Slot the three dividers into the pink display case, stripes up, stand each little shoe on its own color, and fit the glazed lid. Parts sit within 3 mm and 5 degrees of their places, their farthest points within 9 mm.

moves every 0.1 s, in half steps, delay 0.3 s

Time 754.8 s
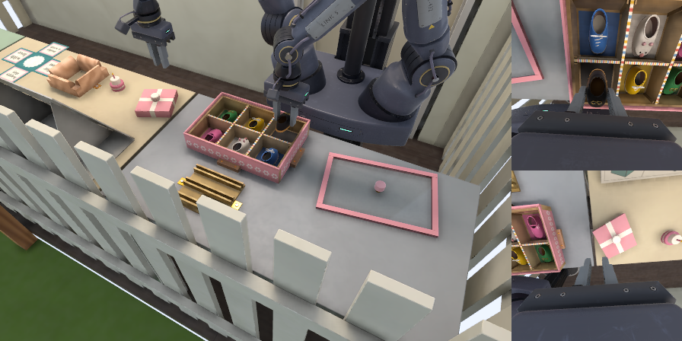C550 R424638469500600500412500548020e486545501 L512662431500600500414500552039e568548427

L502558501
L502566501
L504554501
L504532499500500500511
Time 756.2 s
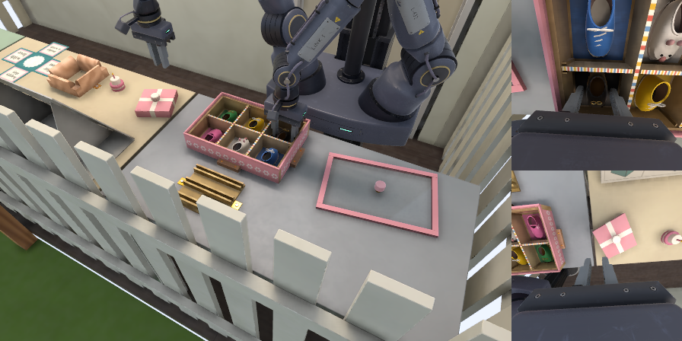C550 R424638469500600500412500548020e486545501 L512678430500600500415500552050e556555427

L507420498499500502494
L528430480499496502500
L552454460500494500500
L576476437501492498500
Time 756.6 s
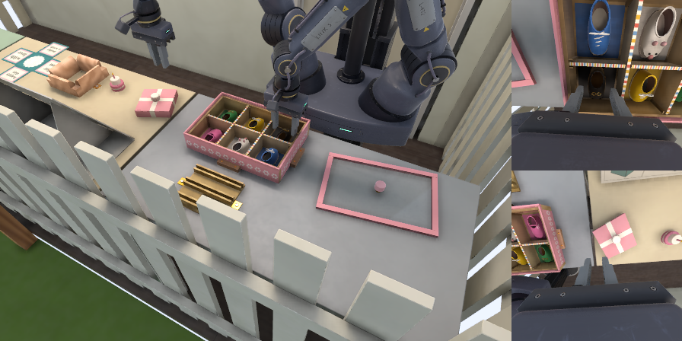C550 R424638469500600500412500548020e486545501 L512668430500600500415500552050e562551427

L592490425501490498500
L602496417500490500500
L602500417498490499500
L600502418498490499500
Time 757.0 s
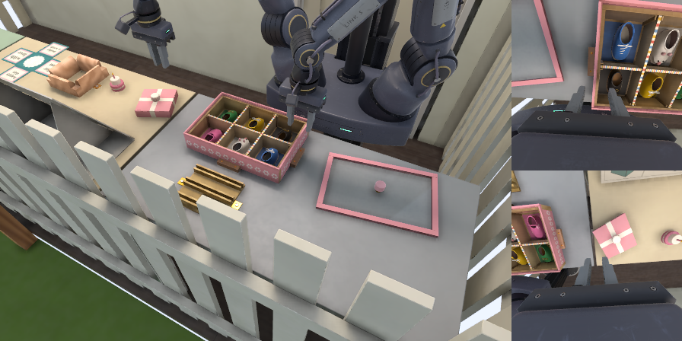C550 R424638469500600500412500548020e486545501 L524660420500600500412500548044e577545424

L600502418500488500500
L602502417500488500500
L602506417499490498500
L592516425499490498500
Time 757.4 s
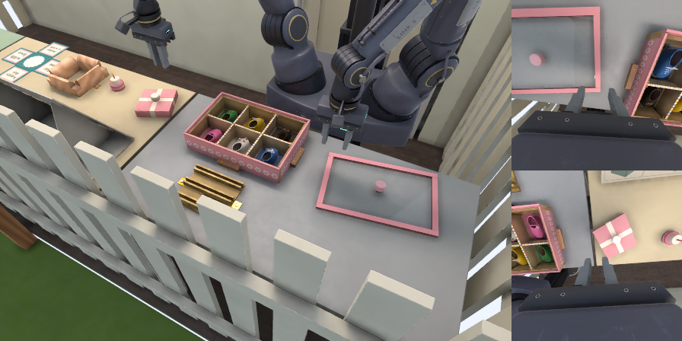C550 R424638469500600500412500548020e486545501 L545660402499600500409499541044e594543418

L579526436499492498500
L547532461498496499500
L521532483
L505520495
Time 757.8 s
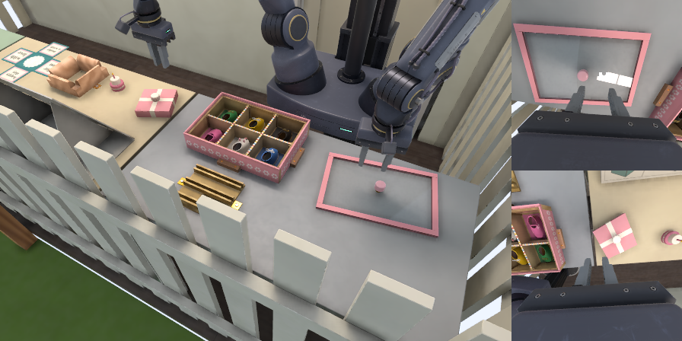C550 R424638469500600500412500548020e486545501 L563661386499600501406499534044e606544415

hold
hold
hold
hold
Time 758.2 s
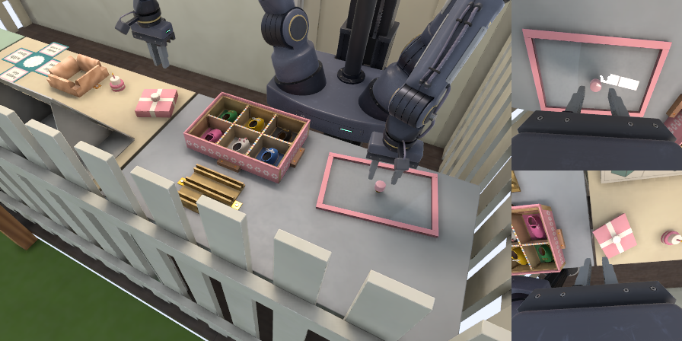C550 R424638469500600500412500548020e486545501 L570668381500600500405500532044e605545411

L504508501500498500500
L506518500
L506532500
L502542501
L502538501
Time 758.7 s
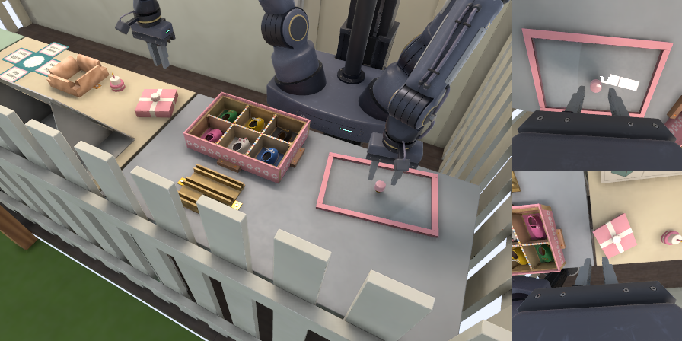C550 R424638469500600500412500548020e486545501 L570669380500600500405500532044e604545410

L502524501
L502510501
hold
hold
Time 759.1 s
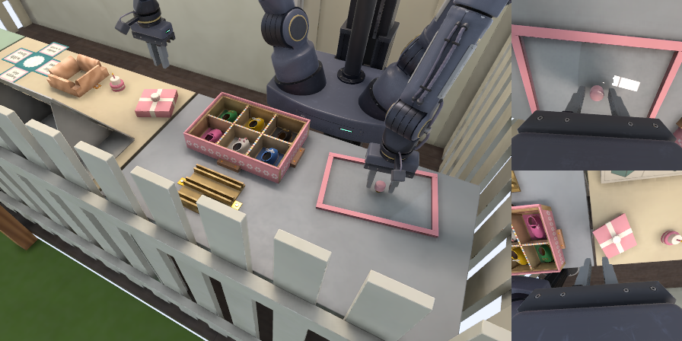C550 R424638469500600500412500548020e486545501 L570677380500600500405500532044e598548405

L502498501500500500460
L501500502500500500460
L501500502500500500460
L502498501500500500466
L502498501
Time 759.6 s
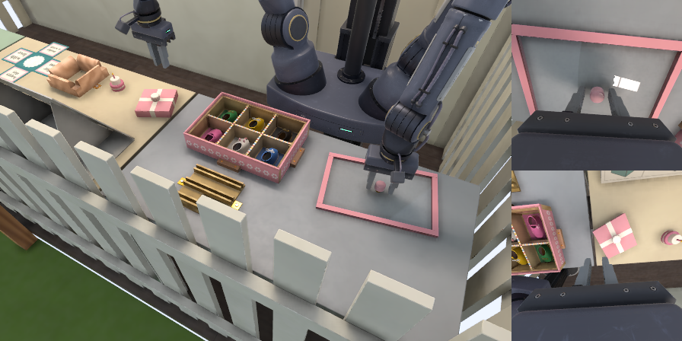C550 R424638469500600500412500548020e486545501 L570677380500600500405500532042e597549404

hold
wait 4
L500486500
L500468500
L502440501
